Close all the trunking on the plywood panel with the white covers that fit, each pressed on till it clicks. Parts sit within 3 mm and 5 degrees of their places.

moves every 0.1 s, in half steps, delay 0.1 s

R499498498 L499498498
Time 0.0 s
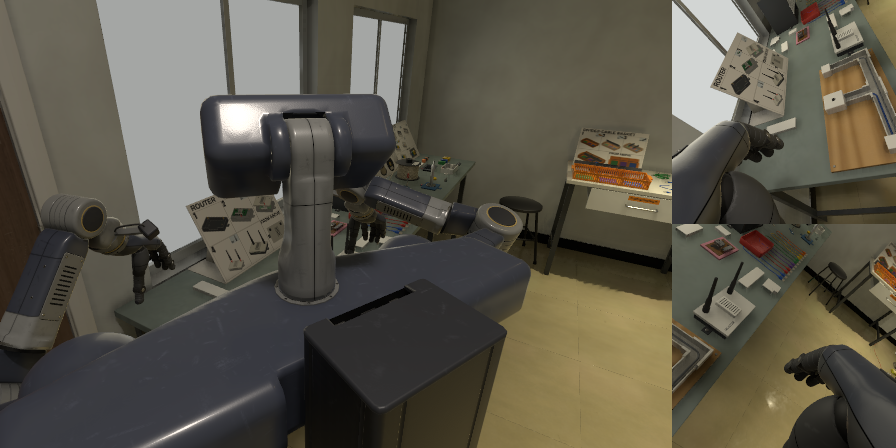C524 R518618480495600501544501590096t515488623i521606624m504606625r487607622l472604602e583583432 L408613425507600505488506401096t515512623i521394624m504394625r487393622l472396602e380621348

Lm500502500
Li498500500m500519499r500511501l500502501
L501500496i496500500m500544485r500542494l502524507
Li495500500m501555462r502564467l506554496
Lm502542456r503552448l507561468
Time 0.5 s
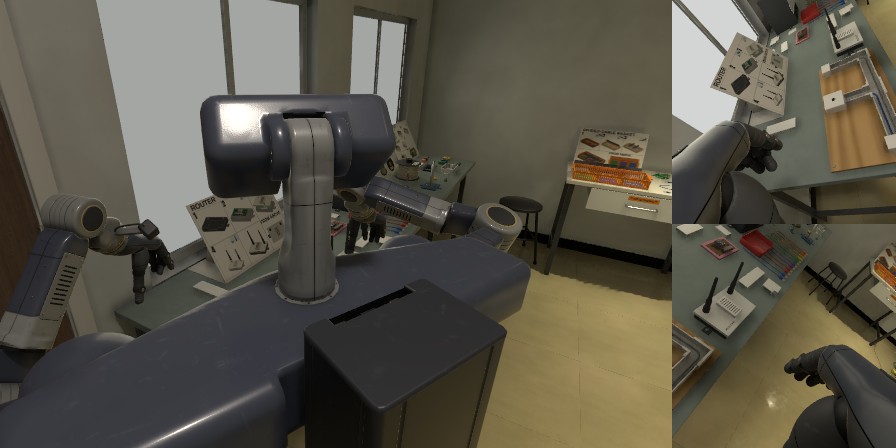C524 R518618480495600501544501590096t515488623i521606624m504606625r487607622l472604602e582583432 L408613425507600505488506401086t515512623i518395624m504427618r487422620l473410608e380620348

Li498500500m502518468l504538454
Lm501504487l502512463
Lm501501494l500500483
Lm500500496r500499495l501500494
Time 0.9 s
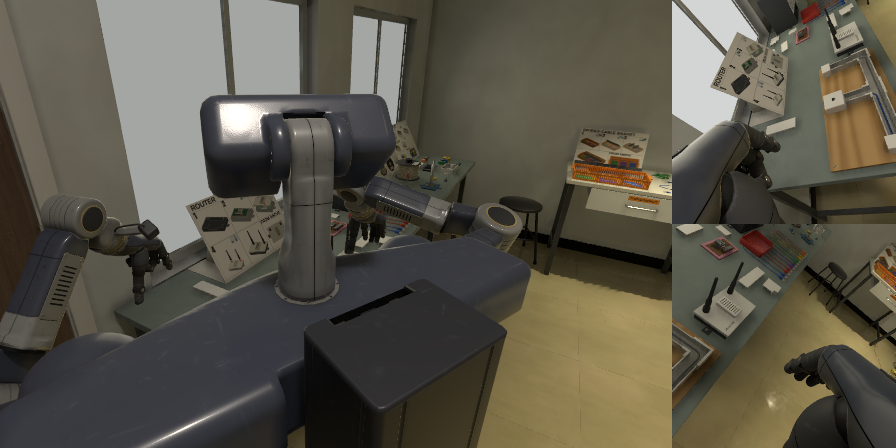C524 R518618480495600501544501590096t515488623i521606624m504606625r487607622l472604602e582583432 L408613425507600505488506401072t515512623i516395624m506456578r490461571l479461563e380621348

Rm500498500
Ri498500500m500481499r500489501l500498501 Lr500500498
Ri496500500m500456485r500458494l502476507 Lr500500499
Ri495500500m502445462r502437467l506446496
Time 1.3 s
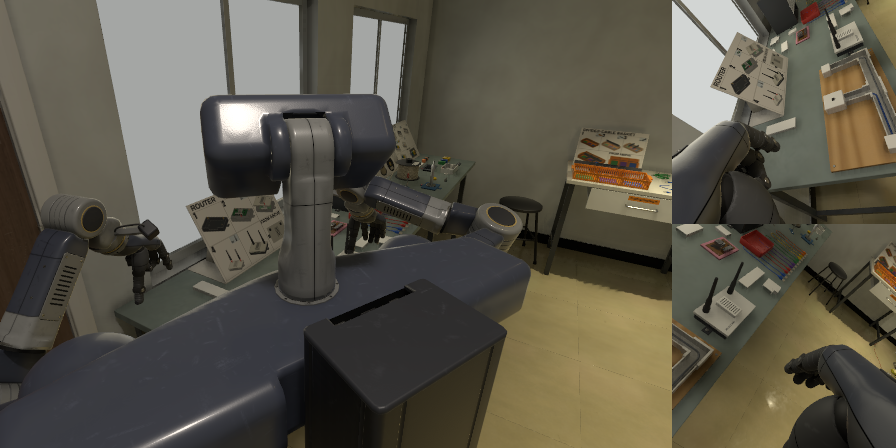C524 R518618480495600501544501590096t515488623i520606624m504594625r487600622l472602603e582583432 L408613425507600505488506401072t515512623i516395624m506456575r490460567l479461559e380621348

Rm502458456r503449447l507439468
Ri498500500m502482468r502476456l505461455
Rr501496479l501489465
Rm500499494l500501483
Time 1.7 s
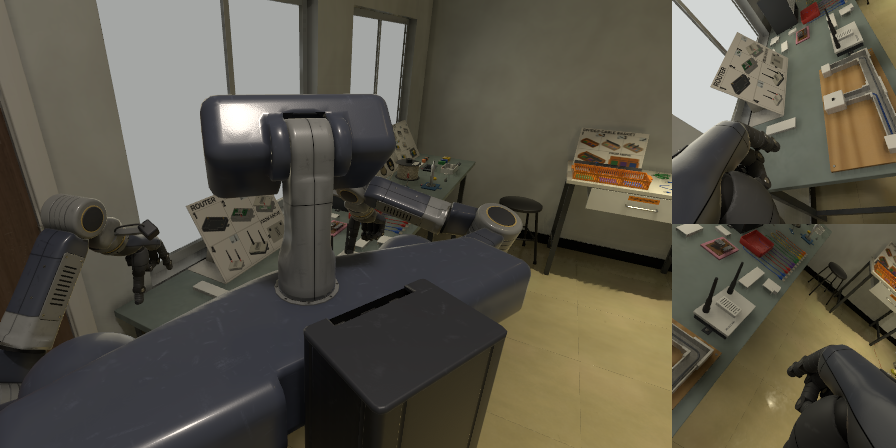C524 R518618480495600501544501590071t515488623i516604624m506544580r490540572l479538570e582583432 L408613425507600505488506401072t515512623i516395624m506456575r490460567l479461559e380621348

Rt500501500i500499500m500500496r500501495 Lt500499500i500501500
R494502500502496499500t500509501i500491501l501500497e498492501 L486496490500498500500t500491502i500509502
R482510504504488499500t500513501i500488501e494488502 L465494477500496500500t500489501i500512501
R477514505508480498500t500515501i500485501 L443492466501488496500t500485501i500515501
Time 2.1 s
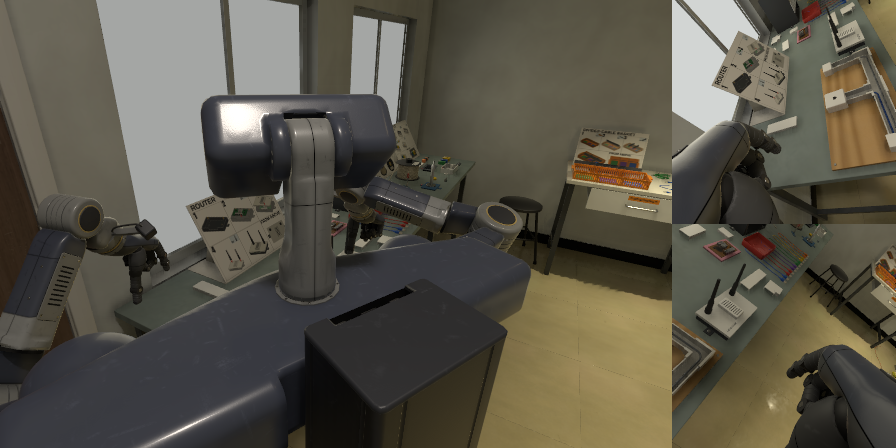C524 R517619481495600502542500591063t515493624i516599625m506544575r490540566l479539560e582583432 L406613424507600505489506401064t515507624i516400625m506456575r490460567l479461559e380621347

R477512505511474496500t500513500i500487500 L425490457500476494500t500489500i500512500
R478510505512470498500t500507501i500492501m500500499l500500499 L418488453499466492500t500489500i500505500
R480510504512468498500t501523498i501478498m500500497r500500498l500500498 L422490452499464492500t500495500i500505500
R480512504514466498500t500508500i500493500m500500499r500500499l500500499 L425490455499464492500t500499500i500502500e489496457
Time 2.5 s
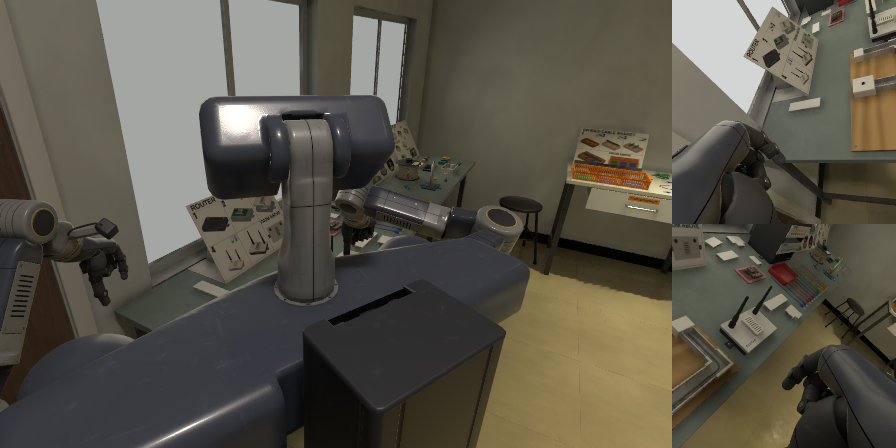C524 R512622483496600509522493597041t515508625i516584626m506544574r490540566l479539560e583584432 L390611415511599507509506401043t515493625i516413625m506456575r490460567l479461559e377622339

R480512504515466500500t501520497i501482497m500500498r500500498l500500498 L425490455499464492500t500491500i500512500m500500498r500499498l500499499e487492454
R480512504513468502500t499491500i499511500m500500502r500500501l500500501 L425490455499464492500t499498500i499501500m500500499r500500499l500499500e484484444
R480512504513468502500 L425490455501464491500t500491499i500509499m500500499r500500499l500500499e487484447
R481512506513466502500i499513501 L423488455502464493500t500503500i500495500m500500501r500500501l500500501e493490458
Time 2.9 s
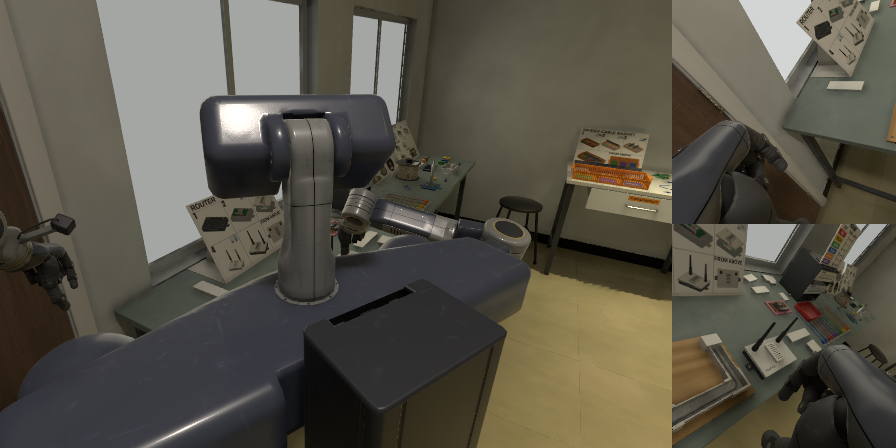C524 R507625485493598517497482598025t515519624i516575625m506544573r490540565l478539559e587590428 L373609405516598511536504407034t515487625i515420626m506456574r490460565l479461559e374620328

R482512508514466504500 L425490455504464492500t500503500i500496500e497498465
R482512508512468505500 L425490455504464492500l500500501
R481514506512468505500 L425490455504462492500
R481514506513468506500e514528477 L425488455504462494500
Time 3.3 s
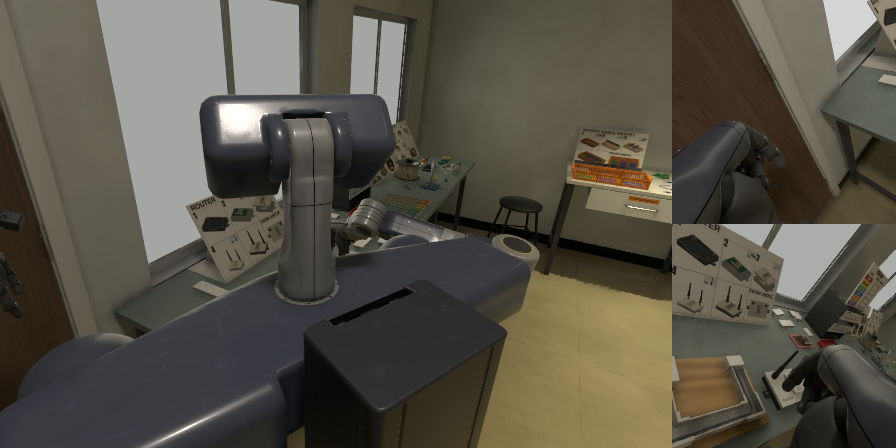C524 R502627487486596524473473593038t515510624i515583625m506544574r490540566l478539559e590596424 L356606396518597518561503420038t515489625i515417625m506456574r490460566l479461560e373619320

R483512505511466507500 L427488454504464494500
R483512507511466507500 L427490454504464494500
R483512507511468509500 L427490454506464494500
R483512507509468510500 L427490454507464496500e497488478
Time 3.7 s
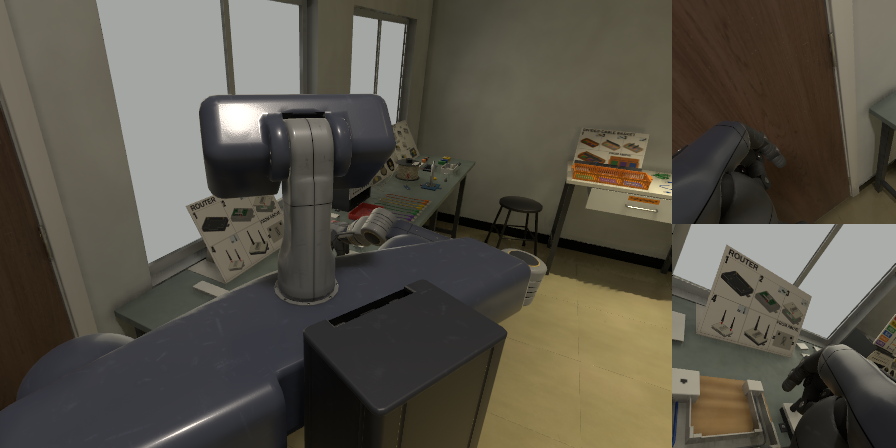C524 R498631489475593527453464580038t515510624i515583625m506544574r490540566l478539559e593602419 L339604387517595526580502441039t515490625i515416625m506456574r490460566l479461560e373618315

R483512507509466510500 L427490454507464496500e497486478
R484514509509466510500 L427490454505466496500e497484484
R484512509509468510500 L427490456506470498500e496484489
R484512509507470510500 L438490463504478499500
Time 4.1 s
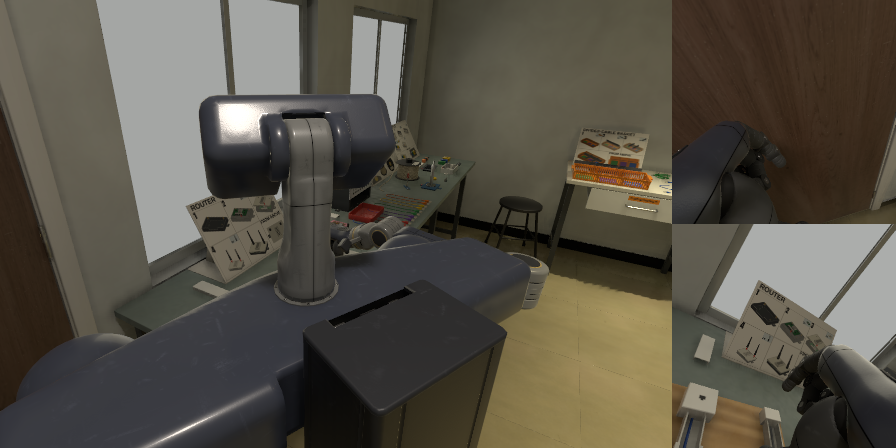C524 R493633491462589525437455564038t515510624i515583625m506544574r490540566l478539559e594603417 L322602377512593535593501463039t515490625i515416625m506456574r490460566l479461560e372615311

R484512509507472510500 L453492471502490499500
R482512510507476508500e474564510 L473494481503496501500
R480512509504482505500 L491498490501498502500
R485508505503490503500
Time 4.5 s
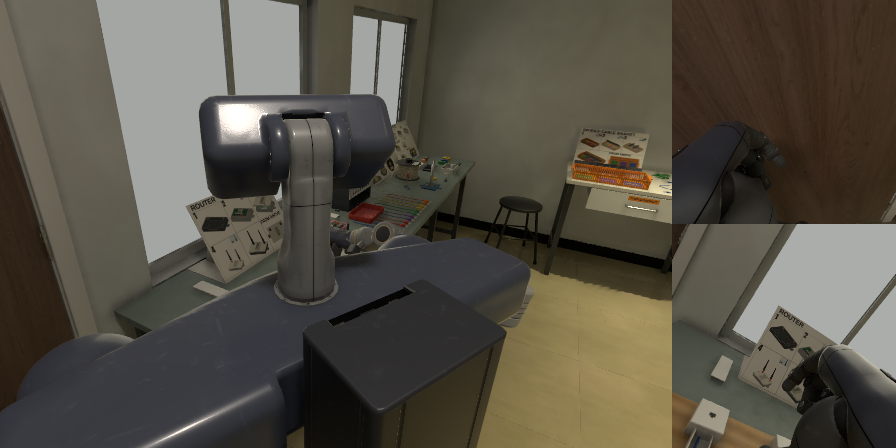C524 R489636493452585521430448549038t515510624i515583625m506544574r490540566l478539559e590615419 L313601372510592538596501471039t515490625i515416625m506456574r490460566l479461560e372612309

R494502500501496502500
R501500497
hold
hold
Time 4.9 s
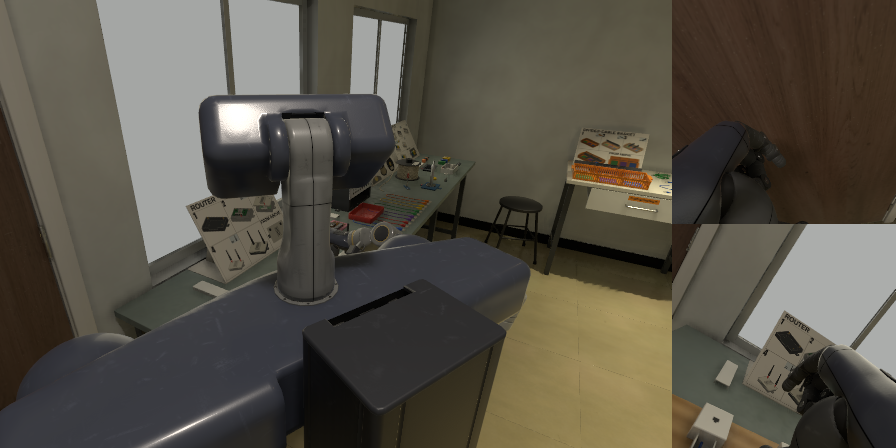C524 R487637494450584520429447546038t515510624i515583625m506544574r490540566l478539559e588618420 L313601372510592537596502471039t515490625i515416625m506456574r490460566l479461560e372612309

hold
hold
R501498497 L501496497
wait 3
B501498500
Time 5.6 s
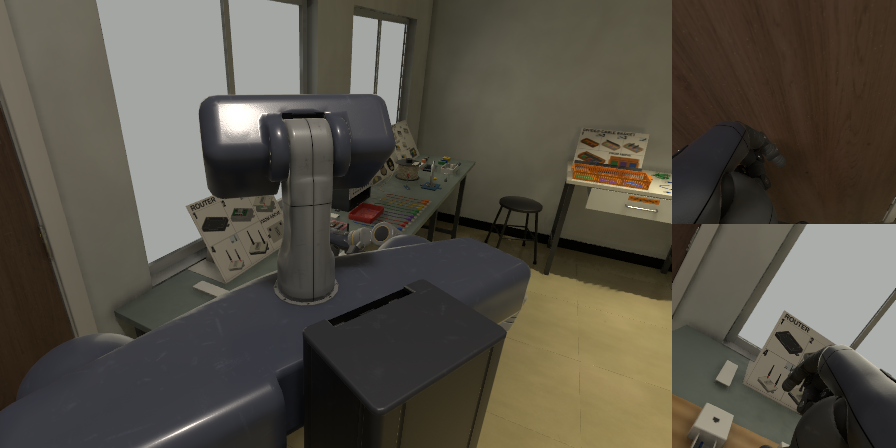C524 R487637494450584520429447546038t515510624i515583625m506544574r490540566l478539559e588618420 L313601372510592537596502471039t515490625i515416625m506456574r490460566l479461560e372612309

B504494499
B507487497
L506498504 B511480496
B515474495
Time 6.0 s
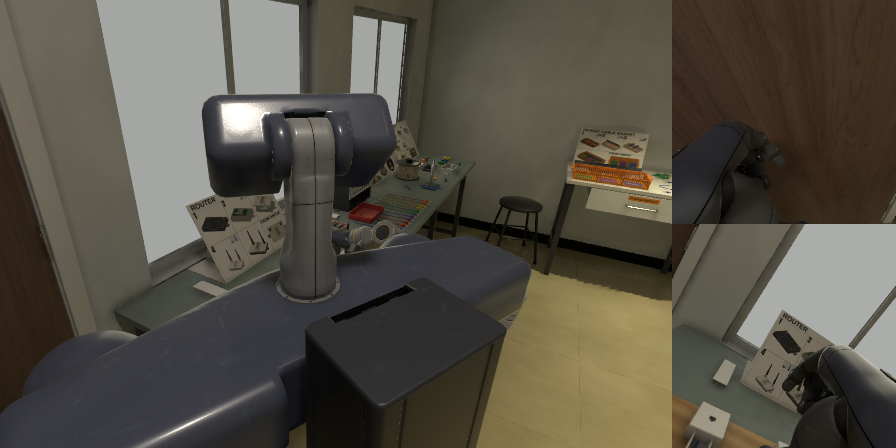C524 R489636496450585520429447546038t515510624i515583625m506544574r490540566l478539559e589618423 L314601375510592537596501471039t515490625i515416625m506456574r490460566l479461560e373612312

B518468494
B521462492
B524457491
B527453491
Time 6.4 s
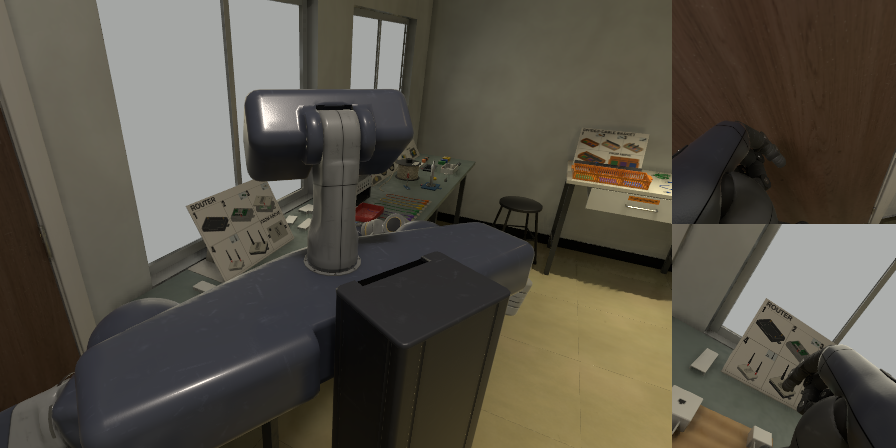C524 R499637511451585521430447548038t515510624i515583625m506544574r490540566l478539559e598619435 L322601393511592537595501469039t515490625i515416625m506456574r490460566l479461560e379612329

B529449490
B530446489
B532443488
B533441488
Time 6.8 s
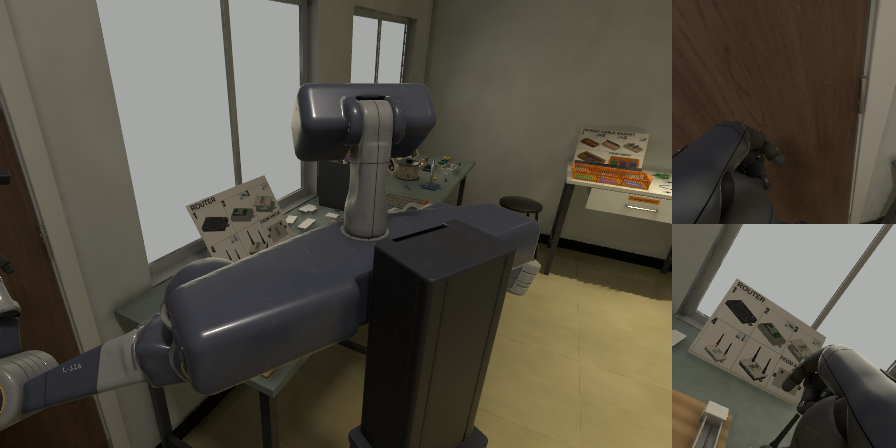C524 R515637534451585522431447550038t515510624i515583625m506544574r490540566l478539559e612618455 L335601422512592537594501466039t515490625i515416625m506456574r490460566l479461560e390612356

B534439488
B534438488
B535438488
B534439488
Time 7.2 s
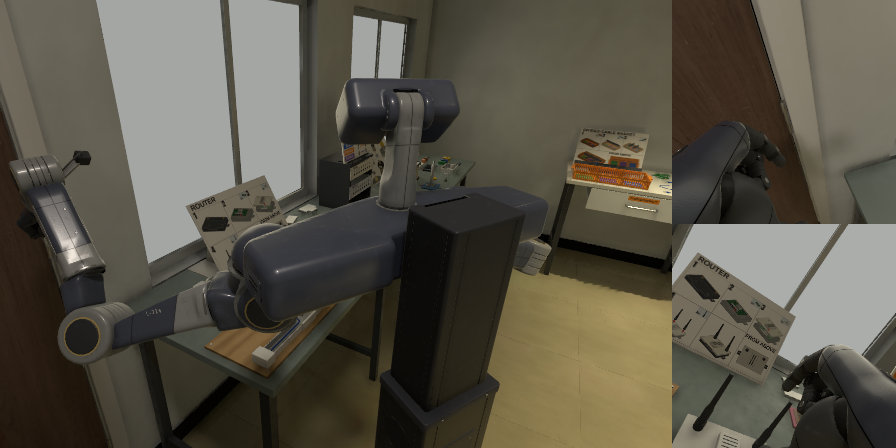C524 R536637560452585524433447553038t515510624i515583625m506544574r490540566l478539559e630618478 L352601455513592536593501462039t515490625i515416625m506456574r490460566l479461560e405612387

B533440488
B532442488
L501498496 B531445489
B529448490
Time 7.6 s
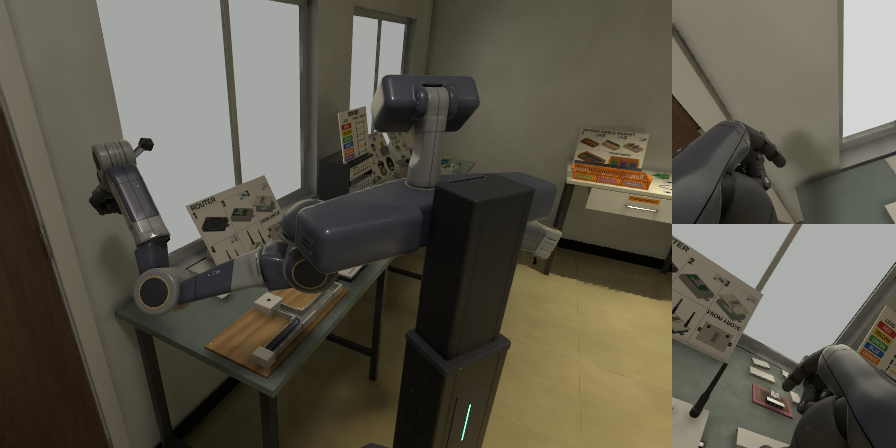C524 R558637586453584526435447555038t515510624i515583625m506544574r490540566l478539559e648618500 L370601488514592536591502459039t515490625i515416625m506456574r490460566l479461560e420612418

B527452490
B524457491
B522462492
B519467494
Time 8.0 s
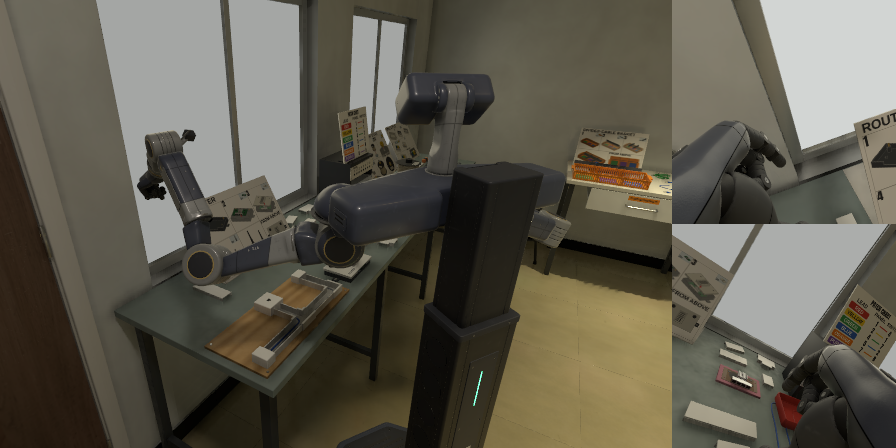C524 R577637607454584527437447557038t515510624i515583625m506544574r490540566l478539559e664618517 L386601514515592535590502456039t515490625i515416625m506456574r490460566l479461560e433612442

B515473495
B511480496
B508486497
B505492498
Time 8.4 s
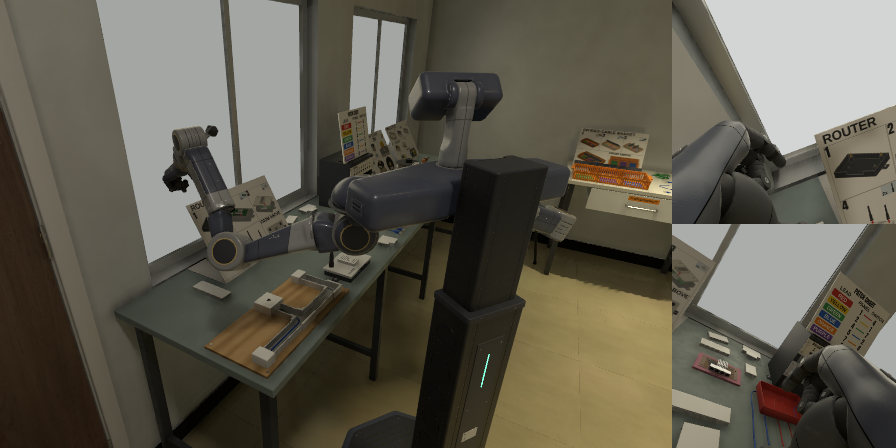C524 R587637618454584528438447558038t515510624i515583625m506544574r490540566l478539559e673618527 L395600529516592535589502455039t515490625i515416625m506456574r490460566l479461560e441612456

B502496499
B504496499
B508490498
B513483497
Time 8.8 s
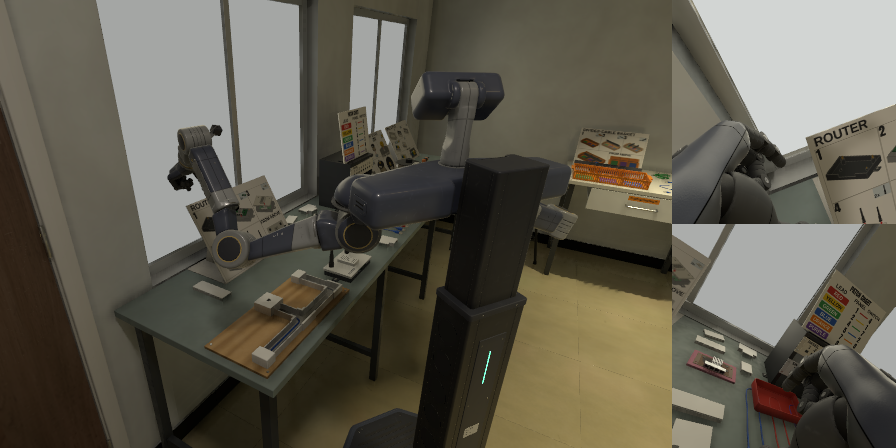C524 R589637620455584528438447558038t515510624i515583625m506544574r490540566l478539559e675618530 L396601531516592535589502454039t515490625i515416625m506456574r490460566l479461560e443612459

B517477496
B522472494
B526468493
B529463492
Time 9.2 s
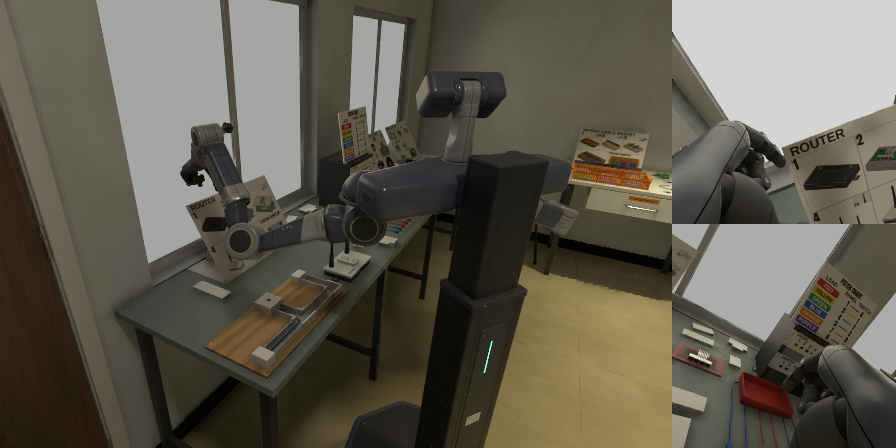C524 R597637631455585529439447559038t515510624i515583625m506544574r490540566l478539559e681619539 L403601545517592535588502453039t515490625i515416625m506456574r490460566l479461560e448612472

B532459492
B535455491
B538451490
B540448489
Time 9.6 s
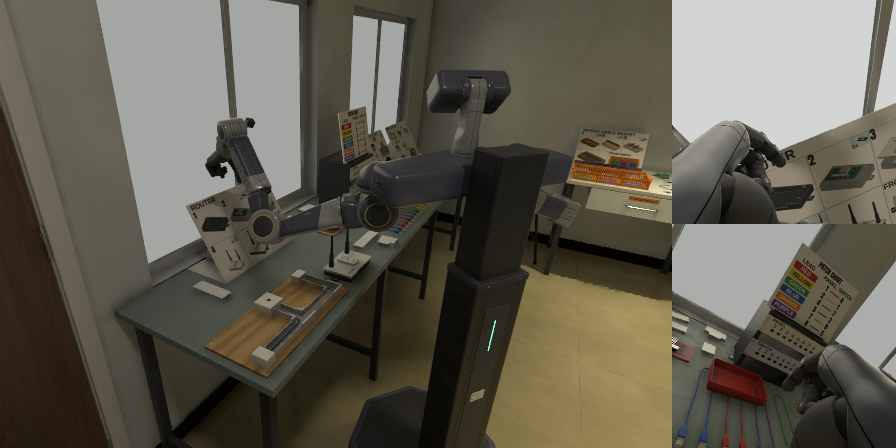C524 R611637650456585530440447561038t515510624i515583625m506544574r490540566l478539559e693618557 L415601568518592534587501451039t515490625i515416625m506456574r490460566l479461560e459612495

B542447489
B543445489
B543444489
B543444488
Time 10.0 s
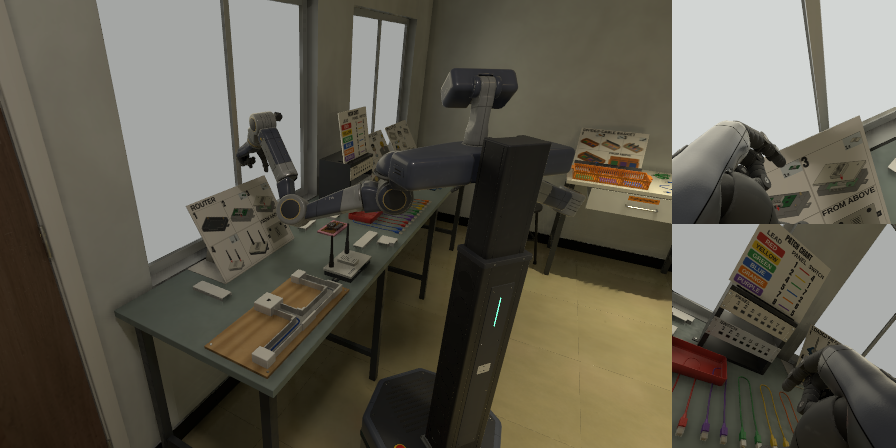C524 R631637675457585531442447563038t515510624i515583625m506544574r490540566l478539559e710618579 L433601600519592534585502448039t515490625i515416625m506456574r490460566l479461560e474612525

B543444488
B543445489
B542447489
B540449489
